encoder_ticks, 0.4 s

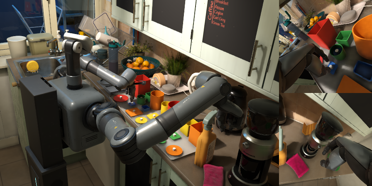R joints 103 132 -81 99 -89 82 -158, 402 -551 1215, 0 0 -100, 82 -57 0, 8, tips 17 29 123, 25 63 125, 6 44 75, -13 41 66. L joints 69 74 -77 130 53 -99 125, 527 229 961, 0 -1 -100, -61 -79 0, 8, tips 17 -29 123, 25 -64 125, 6 -44 75, -13 -40 67. Torso joints 635. Base. Camera -444 -1088 1826, 55 70 -45, 80 -60 4
3223,3554,1130,3172,1036,2978,255,8,17,29,123,25,63,125,6,44,75,-13,41,66,2833,2889,1175,3529,2655,927,3469,8,17,-29,123,25,-64,125,6,-44,75,-13,-40,67,635,0,0,2048

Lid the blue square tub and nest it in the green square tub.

3223,3553,1131,3171,1036,2980,255,8,17,29,123,25,63,125,6,44,74,-13,41,66,2826,2886,1172,3528,2646,930,3472,8,17,-29,124,25,-64,125,6,-44,75,-13,-40,67,634,0,0,2048
